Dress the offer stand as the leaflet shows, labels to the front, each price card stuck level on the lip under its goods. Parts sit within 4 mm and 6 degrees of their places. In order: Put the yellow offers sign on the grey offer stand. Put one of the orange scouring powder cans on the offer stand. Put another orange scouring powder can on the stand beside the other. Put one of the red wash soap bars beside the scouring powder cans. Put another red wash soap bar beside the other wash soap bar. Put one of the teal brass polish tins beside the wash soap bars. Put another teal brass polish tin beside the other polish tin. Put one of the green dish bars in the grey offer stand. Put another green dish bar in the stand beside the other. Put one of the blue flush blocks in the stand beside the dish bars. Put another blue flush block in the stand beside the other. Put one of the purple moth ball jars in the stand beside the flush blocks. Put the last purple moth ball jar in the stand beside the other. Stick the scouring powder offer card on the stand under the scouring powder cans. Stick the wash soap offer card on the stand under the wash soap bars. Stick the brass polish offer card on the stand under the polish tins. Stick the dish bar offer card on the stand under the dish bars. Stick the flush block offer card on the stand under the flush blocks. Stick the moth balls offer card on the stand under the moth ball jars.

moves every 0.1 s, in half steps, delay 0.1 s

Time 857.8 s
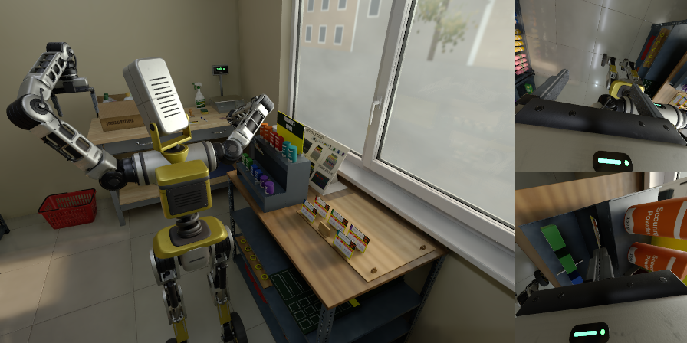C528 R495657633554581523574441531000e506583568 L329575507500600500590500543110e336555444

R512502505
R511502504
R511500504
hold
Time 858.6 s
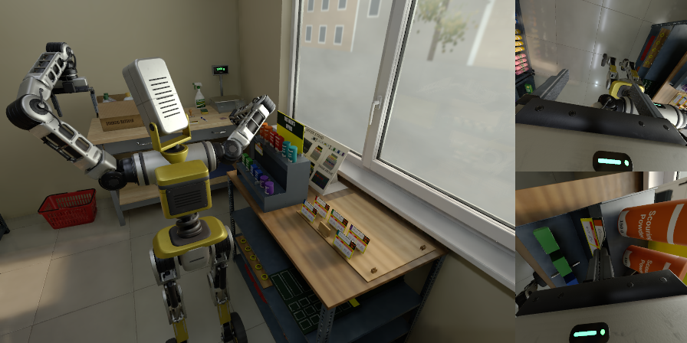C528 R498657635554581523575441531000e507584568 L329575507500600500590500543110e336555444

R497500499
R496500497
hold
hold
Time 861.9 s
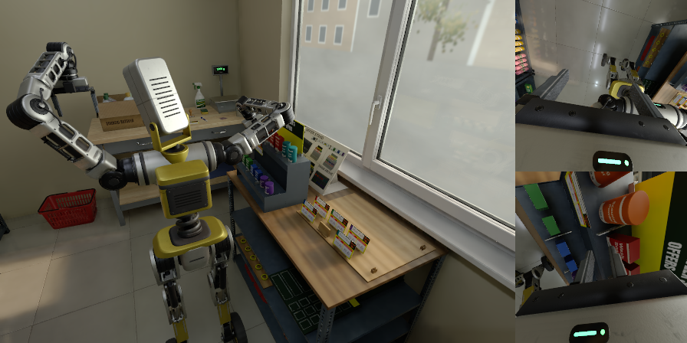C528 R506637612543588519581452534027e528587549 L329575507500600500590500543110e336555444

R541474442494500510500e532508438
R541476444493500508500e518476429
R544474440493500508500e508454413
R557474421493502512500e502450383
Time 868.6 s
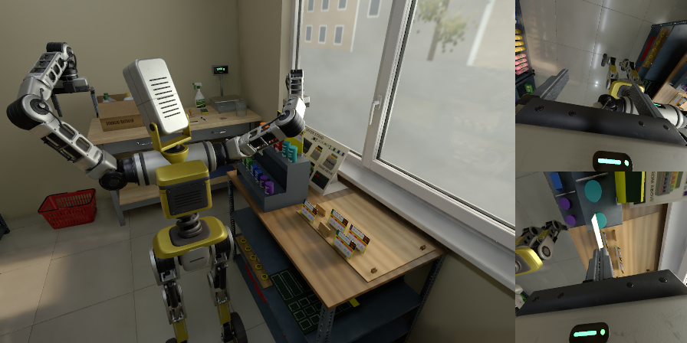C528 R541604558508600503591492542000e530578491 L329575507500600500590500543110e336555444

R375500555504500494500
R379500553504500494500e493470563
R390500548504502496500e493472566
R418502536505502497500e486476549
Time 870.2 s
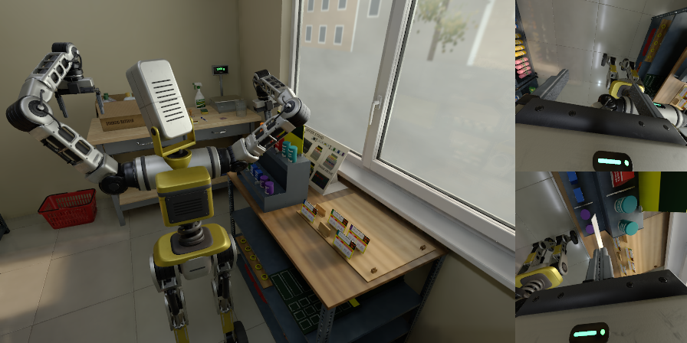C528 R516604554517598506593482532000e535569487 L338575502500600500594500534110e339555439

B481500483
R497502508 L498500505 B490500500
L496502506 B484500516
B469499529
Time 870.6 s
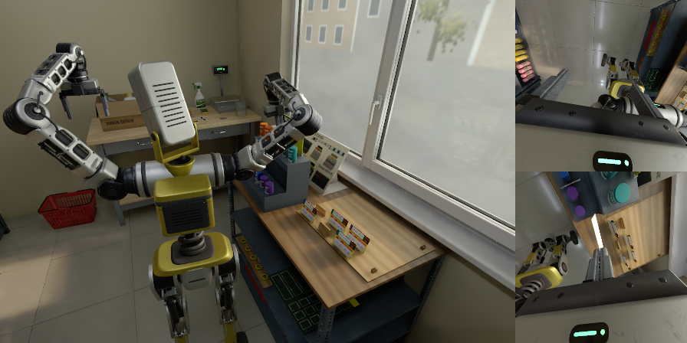C528 R524604539517598506594482527000e539569471 L344575497500600500596500529110e341555434

B456499538
R502498490 B453499539
L501500497 B459499533
B473499522
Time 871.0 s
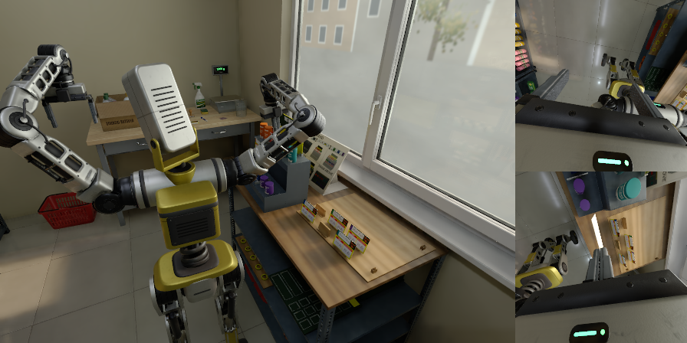C528 R520604532517598507591482537000e542569467 L345575471500600501592500539110e349555409

hold
R500502504 L499500507
hold
L499500503
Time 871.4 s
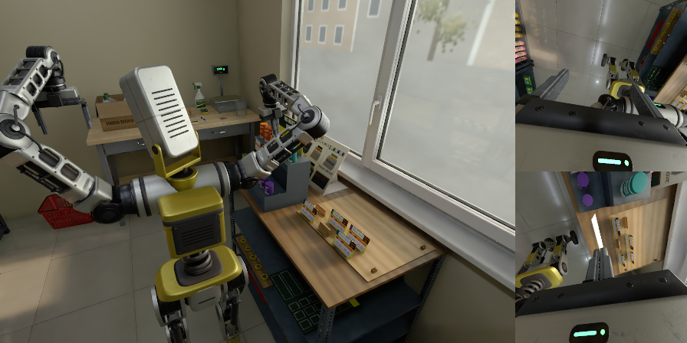C528 R520604529516598508590482540000e544569464 L347575462500600501591500542110e353555399

R503498496
hold
hold
hold
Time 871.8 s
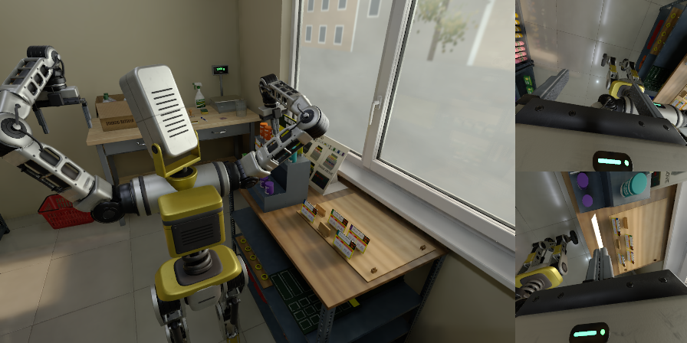C528 R520604529517598508590482540000e544569464 L347575462500600500591500542110e353555400

hold
R497510513501500497500
R493524530502500495500
R485542554505500491500
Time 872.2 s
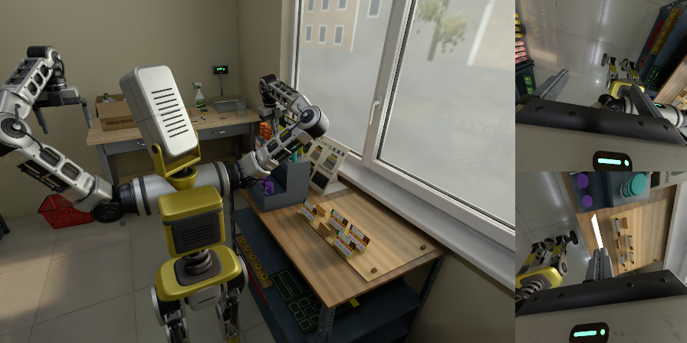C528 R519605530517598508590481540000e544569465 L347575462500600500591500542110e353555399

R478558573505500488500e496502573
R476568588506502486500e490502592
R475576595507502483500e470492593
R474576597509500482500e455488594
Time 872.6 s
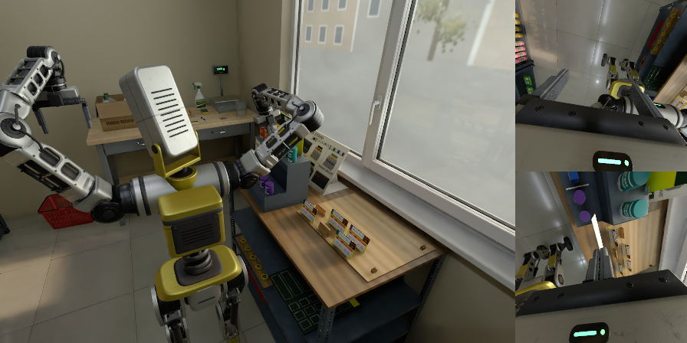C528 R515616545526596511588472539000e542568480 L347575462500600500591500542110e353555399

R472576596509500482500e458508601
R473574598510500484500e450514603
R474576600510500484500e444522599
R473574598510500484500e442536600
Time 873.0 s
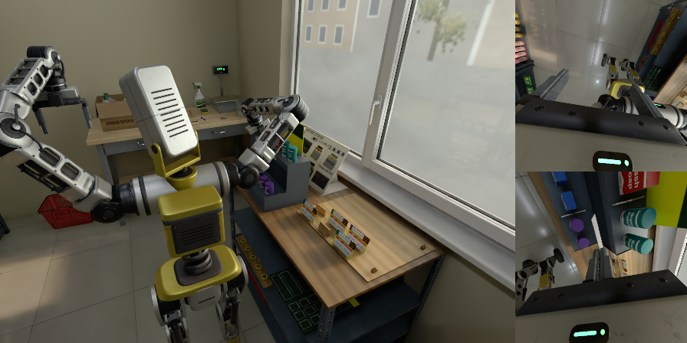C528 R510633566538591516583459536000e532568501 L347575462500600500591500542110e353555399

R472576596510500484500e442550595
R474572593508500485500e442556586
R478564582508500485500e437552571
R484546562506500490500e453542550
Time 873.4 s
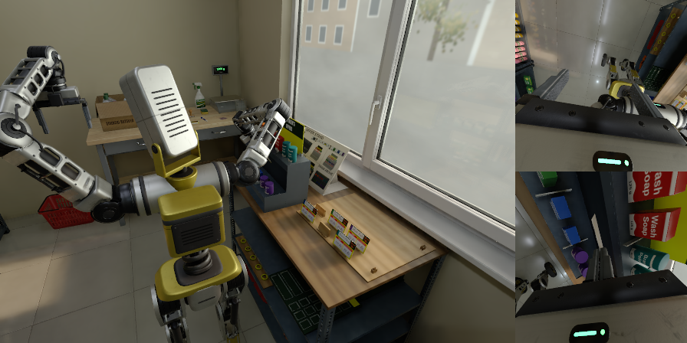C528 R504649587549585520578447533000e518578522 L347575462500600500591500542110e353555399

R486528540505500493500e475534530
R495512521
hold
R498498501
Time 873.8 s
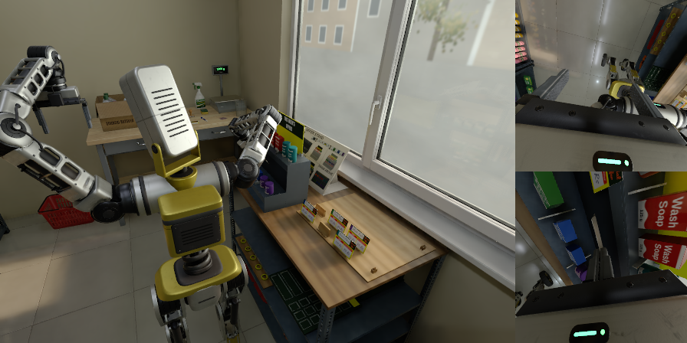C528 R502657596555581522574441531000e511586530 L347575462500600500591500542110e353555399

hold
R501498502
R514500506
R528500511
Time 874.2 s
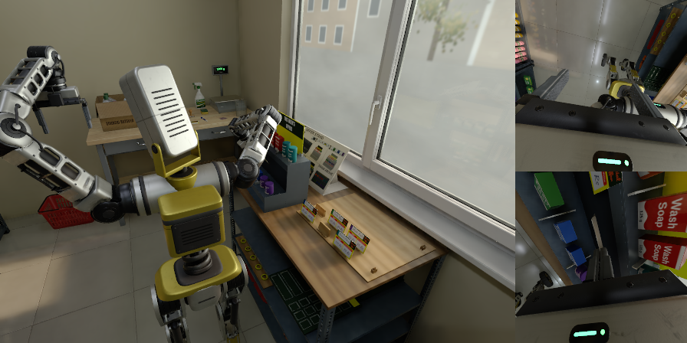C528 R501657596555581523574441531000e511585530 L347575462500600500591500542110e353555399

R536500514
R537500515
R528500511
R519500506
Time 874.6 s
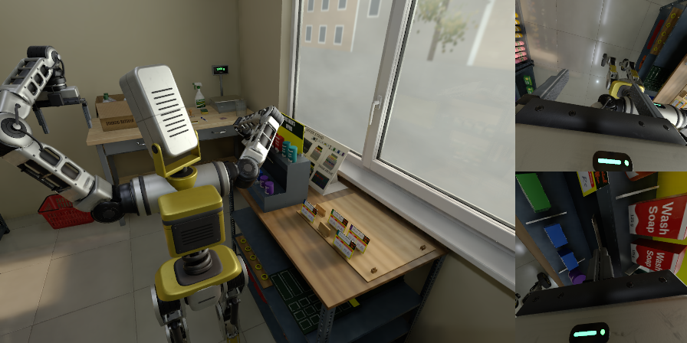C528 R508657599554581523575441531000e514587529 L347575462500600500591500542110e353555399

R514500506
R512500505
R511500504
R509500505
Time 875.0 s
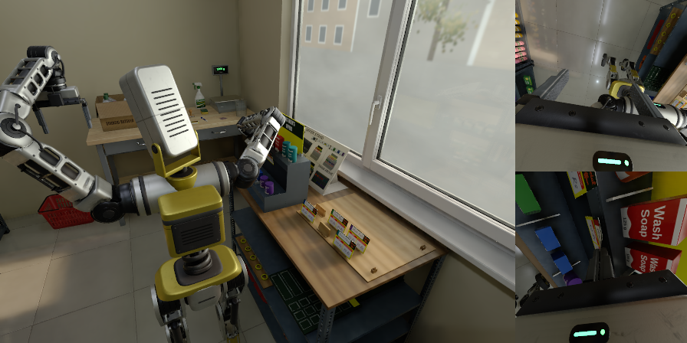C528 R512657600554581523575441531000e515587529 L347575462500600500591500542110e353555399

hold
R503500501
hold
hold
R500500500
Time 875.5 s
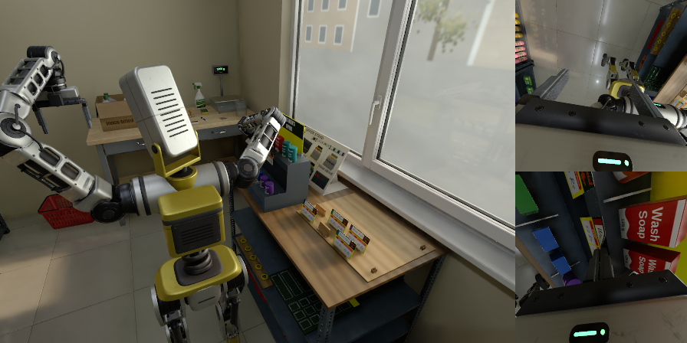C528 R512656601554581523575441531000e516587529 L347575462500600500591500542110e353555399

R497500499
R496500497
R496500497
R497500499
